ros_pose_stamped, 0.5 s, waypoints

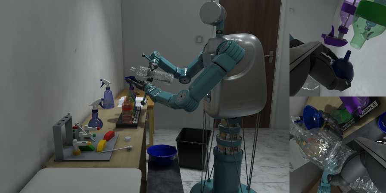R 468 -132 1025, -12 99 2, 24 5 -97, 41, tips 14 16 123, 21 76 125, 4 68 129. L 596 -126 996, 88 -10 47, 12 99 -1, 39, tips 16 -10 124, 16 -83 125, 6 -45 63. Base. Camera 401 1464 1225, 7 -98 -21, -100 -7 -2
right_pose: {position: {x: 0.4683, y: -0.1317, z: 1.0251}, orientation: {x: -0.689, y: -0.128, z: -0.044, w: 0.712}}
right_gripper: {position: 0.0412}
right_thumb: {thumb_x: 0.0136, thumb_y: 0.0158, thumb_z: 0.1231}
right_index: {index_x: 0.0209, index_y: 0.0762, index_z: 0.1246}
right_middle: {middle_x: 0.0041, middle_y: 0.0676, middle_z: 0.1286}
left_pose: {position: {x: 0.5965, y: -0.1255, z: 0.9956}, orientation: {x: 0.028, y: 0.513, z: -0.054, w: 0.856}}
left_gripper: {position: 0.0392}
left_thumb: {thumb_x: 0.0156, thumb_y: -0.0097, thumb_z: 0.1242}
left_index: {index_x: 0.0157, index_y: -0.0829, index_z: 0.1253}
left_middle: {middle_x: 0.0063, middle_y: -0.0448, middle_z: 0.0629}
base: {forward: 0.0000, left: 0.0000, turn_left: 0.000}

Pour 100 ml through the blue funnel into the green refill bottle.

right_pose: {position: {x: 0.4683, y: -0.1317, z: 1.0090}, orientation: {x: -0.690, y: -0.126, z: -0.036, w: 0.712}}
right_gripper: {position: 0.0266}
right_thumb: {thumb_x: 0.0161, thumb_y: 0.0388, thumb_z: 0.1192}
right_index: {index_x: 0.0201, index_y: 0.0672, index_z: 0.1235}
right_middle: {middle_x: 0.0043, middle_y: 0.0483, middle_z: 0.1212}
left_pose: {position: {x: 0.5973, y: -0.1257, z: 0.9758}, orientation: {x: 0.051, y: 0.475, z: -0.040, w: 0.877}}
left_gripper: {position: 0.0240}
left_thumb: {thumb_x: 0.0161, thumb_y: -0.0208, thumb_z: 0.1234}
left_index: {index_x: 0.0163, index_y: -0.0722, index_z: 0.1245}
left_middle: {middle_x: 0.0063, middle_y: -0.0448, middle_z: 0.0628}
base: {forward: -0.0002, left: -0.0003, turn_left: -0.001}
